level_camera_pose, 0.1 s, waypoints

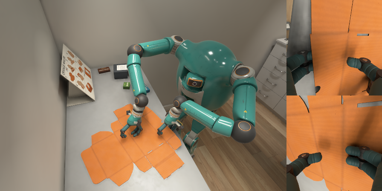R -70 814 538, -30 89 -34, 73 45 51, 44, tips 0 -32 130, 12 29 130, -12 30 131. L 138 821 571, -27 95 -14, -78 -30 -56, 46, tips 0 32 129, 12 -31 131, -12 -30 131. Base. Camera 831, 1 68 74, 100 -2 0
R483703384470589466573545551044t500500500i500500500m500500500 L535705393473595486422470444046t500500500i500500500m500500500 B500500500

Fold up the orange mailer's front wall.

R483709385468588464573547550056i500530504m500501500 L533699385471595489423470444045m500500499
